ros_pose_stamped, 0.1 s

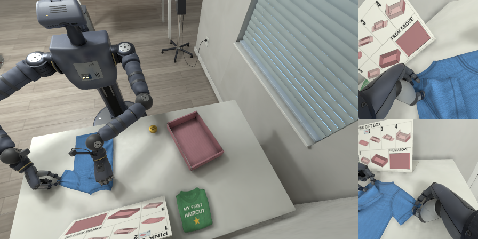R 637 -230 792, 8 67 -74, 100 -8 3, 0, tips 18 36 123, 16 57 125, 7 44 72, -9 41 64, -21 39 58. L 686 2 802, 2 0 -100, -100 4 -2, 13, tips 15 -27 124, 15 -67 125, 7 -44 74, -10 -40 66, -21 -39 59. Base. Camera 955 269 1677, -50 18 -85, 27 96 5
right_pose: {position: {x: 0.6366, y: -0.2301, z: 0.7923}, orientation: {x: -0.682, y: -0.637, z: -0.276, w: 0.232}}
right_gripper: {position: 0.0000}
right_thumb: {thumb_x: 0.0178, thumb_y: 0.0355, thumb_z: 0.1233}
right_index: {index_x: 0.0163, index_y: 0.0572, index_z: 0.1251}
right_middle: {middle_x: 0.0065, middle_y: 0.0436, middle_z: 0.0721}
right_ring: {ring_x: -0.0095, ring_y: 0.0407, ring_z: 0.0639}
right_little: {little_x: -0.0210, little_y: 0.0392, little_z: 0.0578}
left_pose: {position: {x: 0.6859, y: 0.0022, z: 0.8021}, orientation: {x: -0.691, y: 0.722, z: -0.007, w: 0.007}}
left_gripper: {position: 0.0130}
left_thumb: {thumb_x: 0.0147, thumb_y: -0.0271, thumb_z: 0.1242}
left_index: {index_x: 0.0150, index_y: -0.0666, index_z: 0.1254}
left_middle: {middle_x: 0.0065, middle_y: -0.0436, middle_z: 0.0740}
left_ring: {ring_x: -0.0099, ring_y: -0.0399, ring_z: 0.0664}
left_little: {little_x: -0.0212, little_y: -0.0387, little_z: 0.0592}
base: {forward: 0.0000, left: 0.0000, turn_left: 0.000}

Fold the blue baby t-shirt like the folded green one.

right_pose: {position: {x: 0.6358, y: -0.2299, z: 0.7880}, orientation: {x: -0.682, y: -0.637, z: -0.273, w: 0.233}}
right_gripper: {position: 0.0029}
right_thumb: {thumb_x: 0.0148, thumb_y: 0.0336, thumb_z: 0.1245}
right_index: {index_x: 0.0160, index_y: 0.0585, index_z: 0.1255}
right_middle: {middle_x: 0.0065, middle_y: 0.0437, middle_z: 0.0730}
right_ring: {ring_x: -0.0095, ring_y: 0.0407, ring_z: 0.0638}
right_little: {little_x: -0.0215, little_y: 0.0392, little_z: 0.0573}
left_pose: {position: {x: 0.6876, y: 0.0087, z: 0.8009}, orientation: {x: -0.698, y: 0.716, z: -0.007, w: 0.007}}
left_gripper: {position: 0.0127}
left_thumb: {thumb_x: 0.0147, thumb_y: -0.0270, thumb_z: 0.1242}
left_index: {index_x: 0.0142, index_y: -0.0660, index_z: 0.1254}
left_middle: {middle_x: 0.0065, middle_y: -0.0430, middle_z: 0.0734}
left_ring: {ring_x: -0.0092, ring_y: -0.0400, ring_z: 0.0660}
left_little: {little_x: -0.0209, little_y: -0.0387, little_z: 0.0592}
